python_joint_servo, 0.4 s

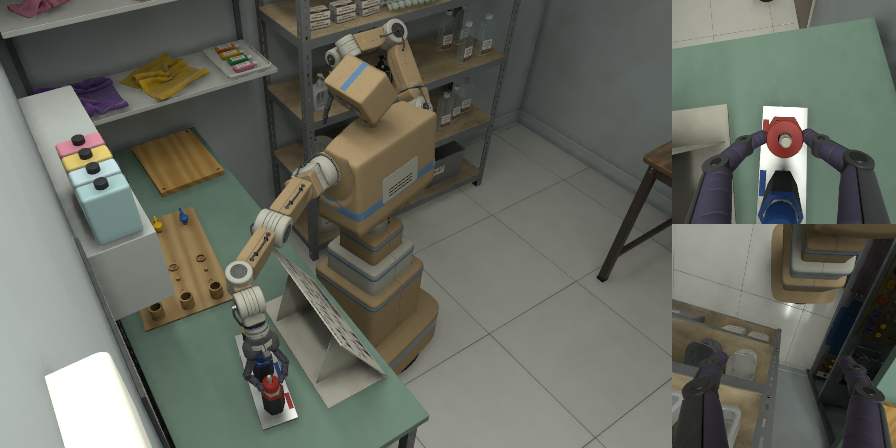R joints 144 18 -97 108 -83 47 90, 314 -146 238, 0 0 -100, 0 100 0, 126, tips 0 -74 146, 0 74 147. L joints 62 120 -142 23 -46 56 -91, -317 788 126, -37 15 -92, 37 93 0, 37, tips 0 28 146, 0 -26 147. Torso joints 349. Base. Camera -976 1237 1400, 50 -53 -68, -73 -68 -1
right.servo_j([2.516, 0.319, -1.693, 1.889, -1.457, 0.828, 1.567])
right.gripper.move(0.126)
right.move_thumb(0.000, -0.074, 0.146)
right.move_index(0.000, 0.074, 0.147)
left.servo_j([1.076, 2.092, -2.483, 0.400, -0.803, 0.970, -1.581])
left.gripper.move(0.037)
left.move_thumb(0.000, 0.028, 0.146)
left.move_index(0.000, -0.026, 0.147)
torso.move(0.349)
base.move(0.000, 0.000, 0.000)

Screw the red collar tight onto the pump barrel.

right.servo_j([2.516, 0.318, -1.693, 1.888, -1.457, 0.829, 1.567])
left.servo_j([1.051, 2.344, -2.083, 0.710, -0.853, 0.642, -2.068])
left.gripper.move(0.021)
left.move_thumb(0.000, 0.008, 0.139)
left.move_index(0.000, 0.004, 0.134)
